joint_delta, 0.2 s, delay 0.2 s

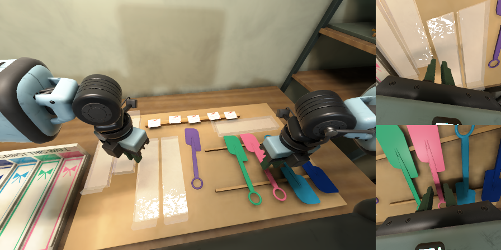R joints 137 69 -110 138 -91 82 -113, 363 -282 55, 0 0 -100, 2 -100 0, 26. L joints 135 34 -103 118 97 -80 54, 431 116 79, -1 0 -100, -48 -88 1, 14. Torso joints 326. Base. Head -8 49. Camera 217 -11 444, 65 -9 -75, -14 -99 0

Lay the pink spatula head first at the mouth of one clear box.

R464494485496456476510482
